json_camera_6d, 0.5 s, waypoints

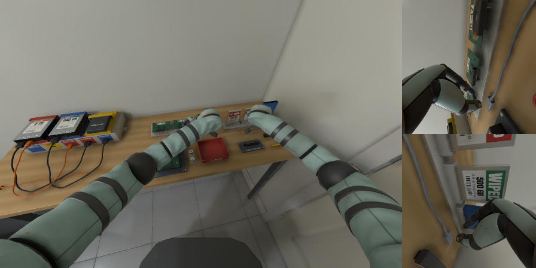R 326 -59 697, 65 45 61, -8 -76 64, 6, tips 13 26 104, 13 52 105, 5 37 63. L -88 -17 660, -65 58 49, 20 75 -63, 5, tips 12 -26 105, 13 -52 106, 5 -36 62. Base. Head 0 40. Camera 1348, 0 -67 -74
{"right": {"position": [0.326, -0.059, 0.697], "rotation": [-0.753, 0.466, 0.465, -0.075, -0.763, 0.642], "gripper": 0.006, "thumb": [0.013, 0.026, 0.104], "index": [0.013, 0.052, 0.105], "middle": [0.005, 0.037, 0.063]}, "left": {"position": [-0.088, -0.017, 0.660], "rotation": [0.732, 0.313, 0.605, 0.198, 0.752, -0.629], "gripper": 0.005, "thumb": [0.012, -0.026, 0.105], "index": [0.013, -0.052, 0.106], "middle": [0.005, -0.036, 0.062]}, "base": [0.000, 0.000, 0.000], "head": [-0.001, 0.691]}

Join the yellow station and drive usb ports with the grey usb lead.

{"right": {"position": [0.345, -0.036, 0.727], "rotation": [-0.754, 0.466, 0.463, -0.084, -0.768, 0.635], "gripper": 0.006, "thumb": [0.013, 0.026, 0.104], "index": [0.013, 0.052, 0.105], "middle": [0.005, 0.036, 0.063]}, "left": {"position": [-0.105, 0.010, 0.687], "rotation": [0.738, 0.319, 0.594, 0.184, 0.753, -0.632], "gripper": 0.005, "thumb": [0.012, -0.027, 0.105], "index": [0.013, -0.052, 0.106], "middle": [0.005, -0.036, 0.063]}, "base": [0.000, 0.000, 0.000], "head": [0.000, 0.691]}
